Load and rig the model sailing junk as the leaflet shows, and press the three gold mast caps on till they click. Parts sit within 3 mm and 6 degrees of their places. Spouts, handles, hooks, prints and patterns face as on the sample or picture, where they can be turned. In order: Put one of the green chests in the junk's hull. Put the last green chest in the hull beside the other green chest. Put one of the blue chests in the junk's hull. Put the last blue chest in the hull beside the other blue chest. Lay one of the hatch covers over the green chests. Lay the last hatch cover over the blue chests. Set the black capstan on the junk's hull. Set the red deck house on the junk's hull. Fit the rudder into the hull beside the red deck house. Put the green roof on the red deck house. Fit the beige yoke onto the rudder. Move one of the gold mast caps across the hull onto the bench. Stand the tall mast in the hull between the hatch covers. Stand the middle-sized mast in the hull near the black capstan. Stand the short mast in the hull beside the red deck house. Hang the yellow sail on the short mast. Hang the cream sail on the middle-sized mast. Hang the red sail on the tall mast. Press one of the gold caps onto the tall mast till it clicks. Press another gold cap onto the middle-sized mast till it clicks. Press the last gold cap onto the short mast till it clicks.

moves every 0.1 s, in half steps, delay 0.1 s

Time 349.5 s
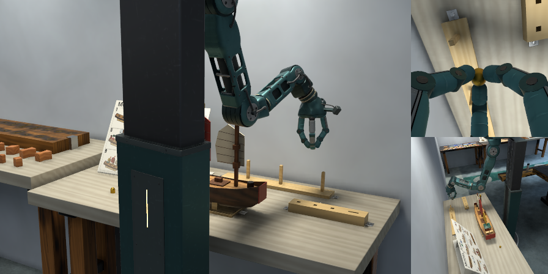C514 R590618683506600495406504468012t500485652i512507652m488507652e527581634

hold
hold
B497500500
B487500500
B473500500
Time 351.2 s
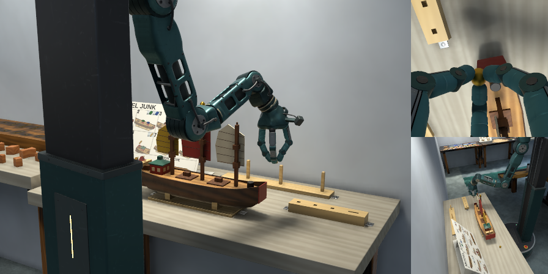C514 R553618638506600496406505467012t500485652i512507652m488507652e490581590

hold
hold
hold
hold
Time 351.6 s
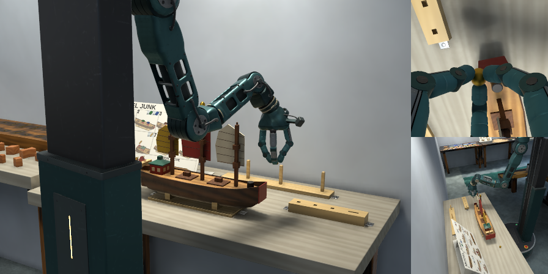C514 R554619640506600495406504467012t500485652i512507652m488507652e490581590

hold
hold
R493484499500498500500
R480462494501496502500
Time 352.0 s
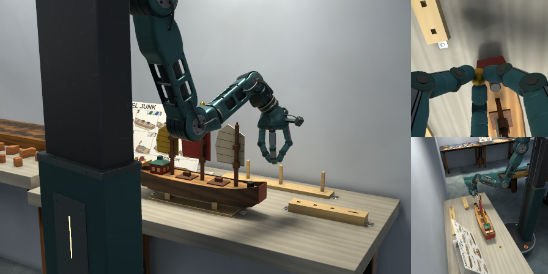C514 R553618639506600495406504467012t500485652i512507652m488507652e490581590

R459440486502492504500
R441428480502490504500
R430422485502488504500
R426418496502486505500
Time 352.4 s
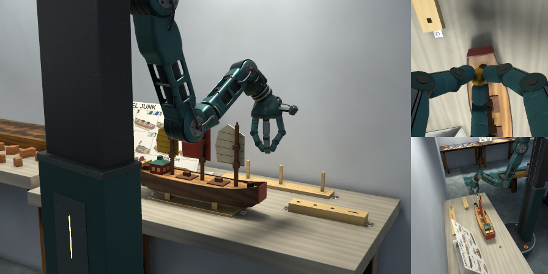C514 R546607637505600497407503463012t500485652i512507652m488507652e488581589

R433416517501486506500
R441416540501486506500
R449424558502488505500
R458436563502490505500
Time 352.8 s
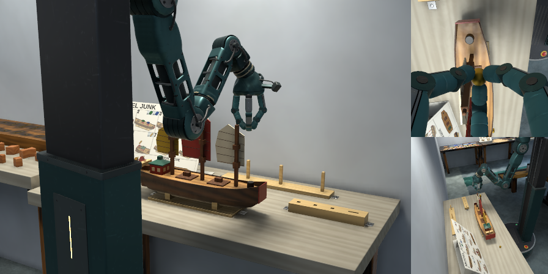C514 R532590639502600499411501454012t500485652i512507652m488507652e488580594

R470470551502492504500
R482500532
R490512513
R497504503
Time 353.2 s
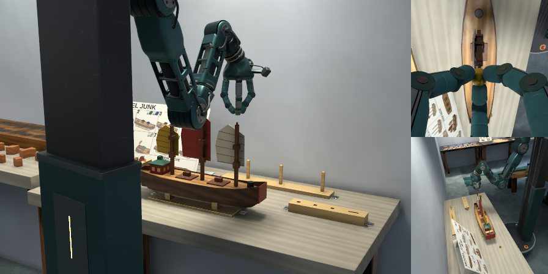C514 R525583650500600500414500449012t500485652i512507652m488507652e489576603

hold
Rm510493494
R502502499t500507497i491494495m509493495
R501508497t500506498i492495496m508494496
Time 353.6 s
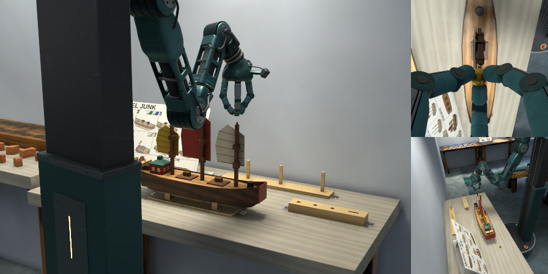C514 R525584650500600500414500449012t500485652i512507652m488507652e489576603

R502514495t500505498i494496496m506495496
R502516495t500504498i495496497m506495497
R503514497m505496497
R502512499i495497498m504496498
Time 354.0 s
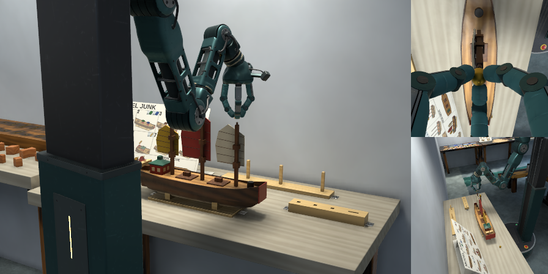C514 R525586649500600500414500449013t500485652i512507652m487507652e488577602

R500512500t500504499i496497498m504496498
R500510500i496497498m504496498
R500508500t500503499i496497498m504496498
R500506500i496497498m504496497
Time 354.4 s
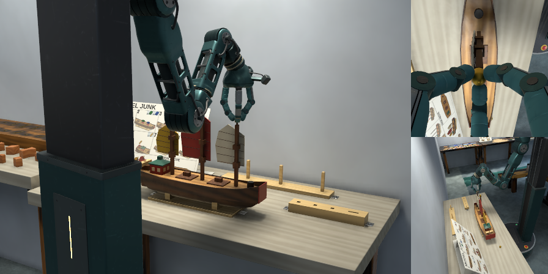C514 R525589649500600500414500449013t500484653i512507652m487507652e487578600

Ri496497498m504496497
Ri496497498m504496497
Ri496497498m504496498
Rt500506498i493495497m506495497
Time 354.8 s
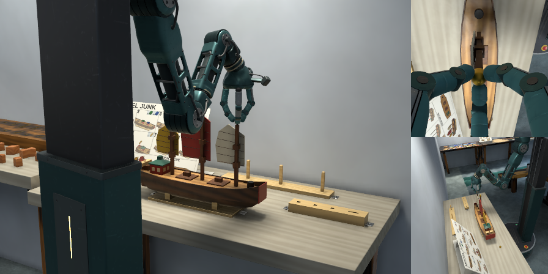C514 R525589649500600500414500449013t500484653i512507652m487507652e487578599

Rt500513494i484490491m515490491
Rt500521488i475485482m525484482
Rt500524485i472483477m528482478
Ri472483478m527483479
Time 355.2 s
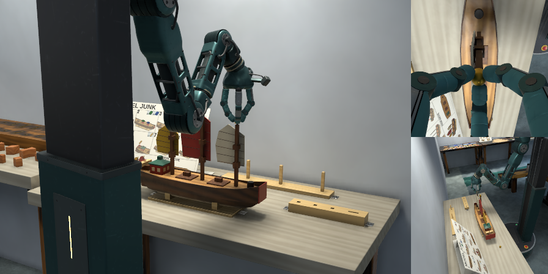C514 R525589649500600500414500449011t500485652i511506652m488507652e487578599

Rt500523486m527483479
Rm527483478
Rm527483478
R500502500i473483479m527483479
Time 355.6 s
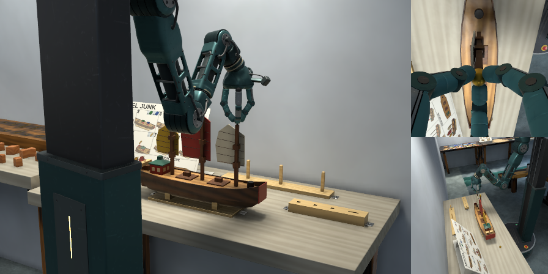C514 R525589649500600500414500449010t500486652i511506652m488507651e487578599

Rm527483479
R500502500i473483478m527483479
Ri473483478m527483479
Ri473483478m527483479
Ri473483478m527483479
Ri473483478m527483479
Ri473483478m527483479
R500502500i473483478m527483479
Ri473483478m527483479
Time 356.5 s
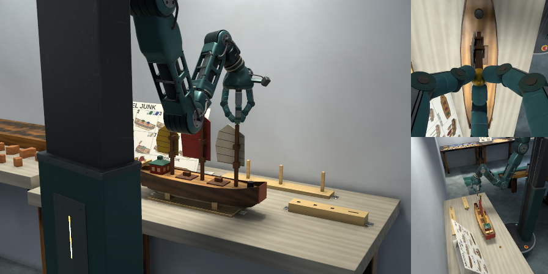C514 R525590649500600500414500449010t500486652i511506652m488507651e487578599

Ri473483478m527483479
Ri473483479m527483480
Ri473483479m527483480
Ri473483479m527483480
Ri473483478m527483479
R500502500i473483479m527483479
Ri473483479m527483479
Ri473483479m527483480
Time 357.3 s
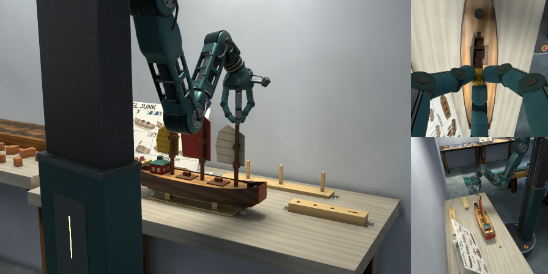C514 R525590649500600500414500449010t500486652i511506652m488507651e487578599

Ri473483479m527483480
Ri473483479m527483480
Ri473483479m527483480
Ri473483479m527483480
R500502500i473483479m527483480
Ri473483479m527483480
Ri473483479m527483480
Ri473483479m527483480
Ri473483479m527483480
Ri473483479m526483480
R500502500i473483479m526483480
R500504500i473483479m526483480
Ri473483479m526483480
Ri473483479m526483480
Ri473483479m526483480
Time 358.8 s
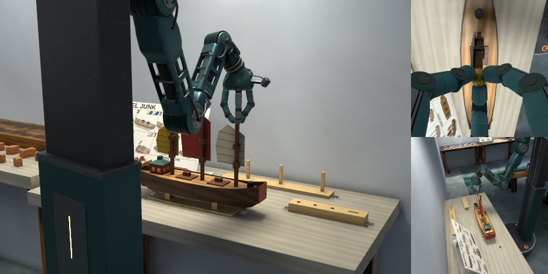C514 R525590649500600500414500449010t500486652i511506652m488507651e487578599

Ri473483479m526483480
Ri473483479m526483480
R500504500i473483479m526483480
R500506500i473483479m526483480
Ri473483479m526483480
Ri473483479m526483480
Ri473483479m526483480
Ri473483479m526483480
Ri473483479m526483480
R500506500i473483479m526483480
R500508500i473483479m526483480
Ri473483479m526483480
R500508500i473483479m526483480
Ri473483479m526483480
Rt500523486i473483479m526483480
Ri473483479m526483480
R500510500i473483479m526483480
Ri473483479m526483480
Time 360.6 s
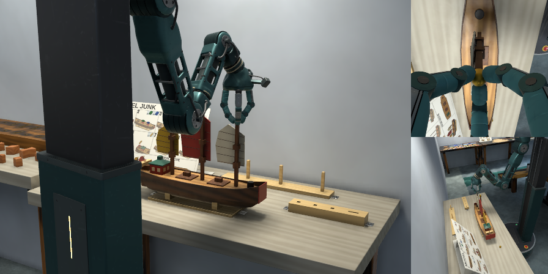C514 R525590649500600500414501449010t500486652i511506652m488507651e487579599

R500510500i473483479m526483480
Ri473483479m526482480
Ri473483479m526482480
Ri473483479m526482480
Ri473483479m526482480
R500504500i473483479m526482480
R500500500i473483479m526482480
Ri473483479m526482480
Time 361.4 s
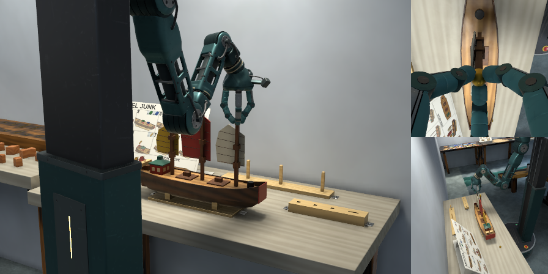C514 R525591649500600500414501449010t500486652i511506652m488507651e487579599

Ri473483479m526482480
Ri473483479m526482480
Ri473483479m526482480
Rt500518490i479487485m520486486
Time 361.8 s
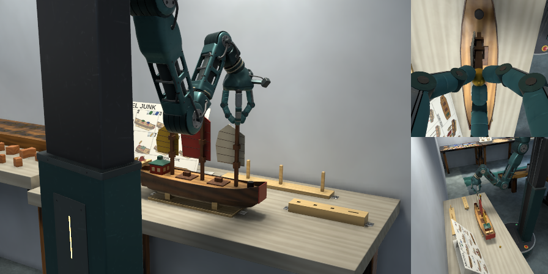C514 R525591649500600500414500449010t500486652i511506652m488507651e487579599

Rt500506497i492495496m507495496
Rt500499500i501500500m499500500
Rt500499500
Rt500499500i501501500m499501500
Rt500498500i502501500m499501500
Rt500495500i506503500m495503500
Rt500494500i507504500m494503500
Rt500496500i505503500
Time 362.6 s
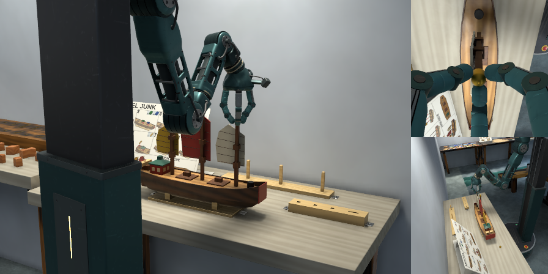C514 R525591649500600500414500449019t500482652i515508652m485509652e487579599

Rm498501500
hold
hold
R500488500t500498500i502501500m498501500
R500476500
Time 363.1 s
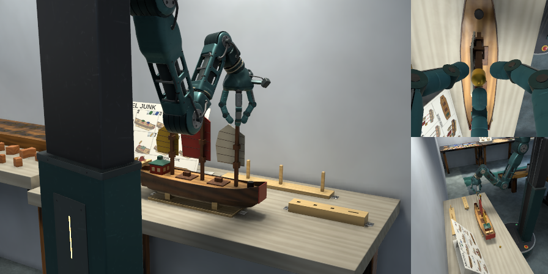C514 R525591649500600500414500449028t500478652i519511652m481511652e487579599

R500466500
R493462499500498500500t500502500i498499500m501499500
R461470496506492499500t500504499i495497498m504497499
R425484494511484500500t500502500i498499500m501499500
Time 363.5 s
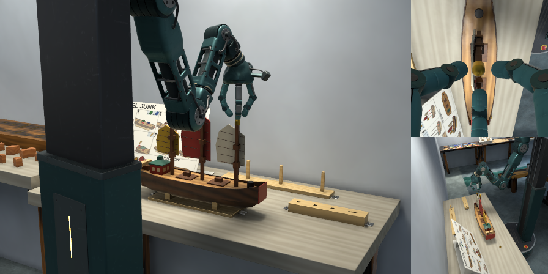C514 R525585649500600500414500448031t500476652i521512652m479512652e488577602

R399508490515478500500t500503499i496498499m504498499
R392526489517476499500t500507497i491495496m509495496
R389540488516474497500t500499501i501501501m499500501
R392542489516474497500
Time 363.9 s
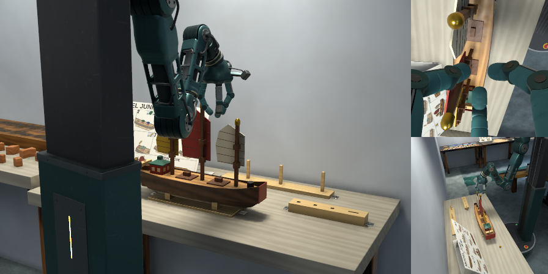C514 R506585648501599510422507437020t500481651i515509651m484509651e479582594

R394544493514474498500
R394546497514472496500
R395548505511472495500
R396550513506470495500
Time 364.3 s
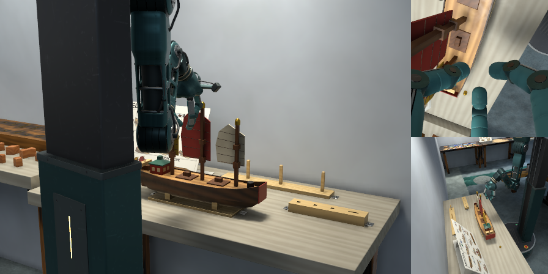C514 R484594647501598521436517425027t500478653i519511653m482511652e470586574

R400548525505470496500
R402550535502470495500
R404550545498472495500
R408548554493472494500
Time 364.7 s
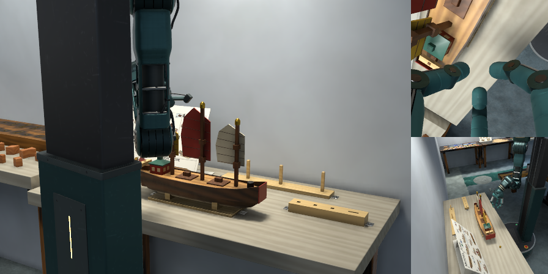C514 R463604651501597524454522414027t500478653i519511653m481511653e470586568

R412546563491472495500
R419544569489472496500
R424544576486472498500
R427544581484472498500
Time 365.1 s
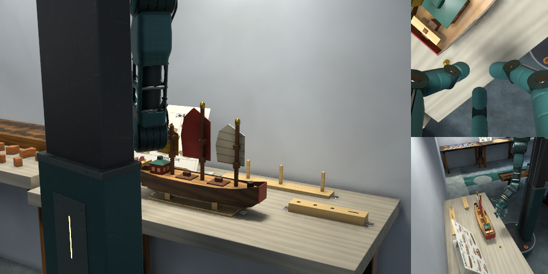C514 R444614663501598518474518405027t500478653i519511653m481511653e464585580

R429544582484474498500
R429544580484476498500
R433546576485478500500
R442544570487480501500
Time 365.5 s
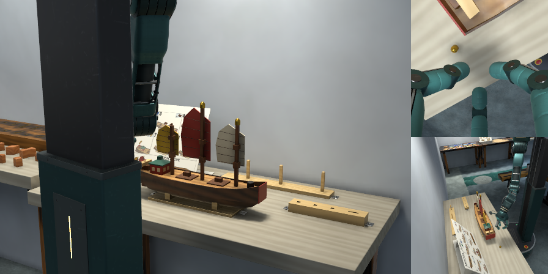C514 R429624679501600506492506400027t500478653i519511653m481511653e455579599

R459538551492488501500
R475530533
R489518516
hold
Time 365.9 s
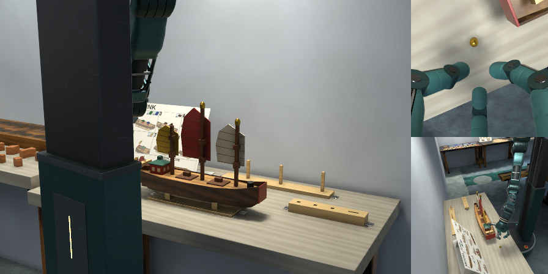C514 R419633690501600499502499400027t500478653i519511653m481511653e448570613

hold
hold
hold
hold
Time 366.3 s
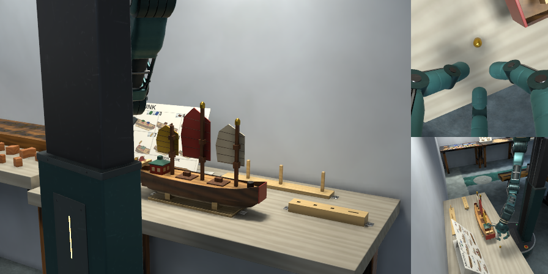C514 R419633691500600500502500400027t500478653i519511653m481511653e448569614

R503500501
R503500503
hold
hold
hold
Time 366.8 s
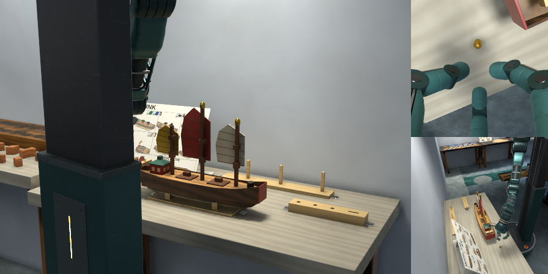C514 R419633691500600500502500400027t500478653i519511653m481511653e448569614

R500504500
R500516500e500518500
R500534500e499536498
R500548500e499548498
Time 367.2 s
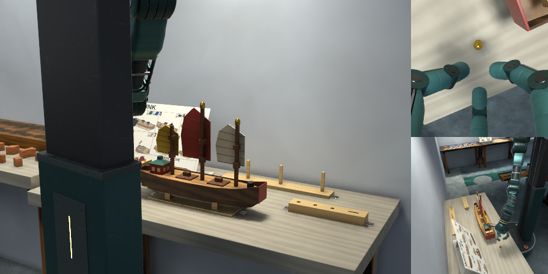C514 R419636691500600500501500400027t500478653i519511653m481511653e448570614

R500554500e500546500
R500554500e500544500
R500546500e500544500
R500536500e501546497
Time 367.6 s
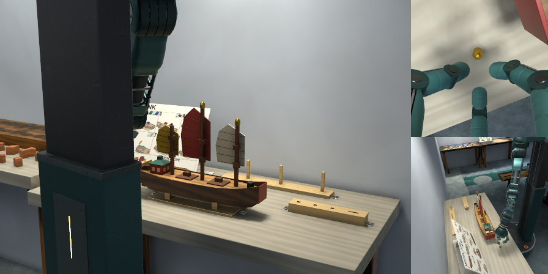C514 R419647691500600500501500400027t500478653i519511653m481511653e448580614

R500524500e501540497
hold
hold
hold
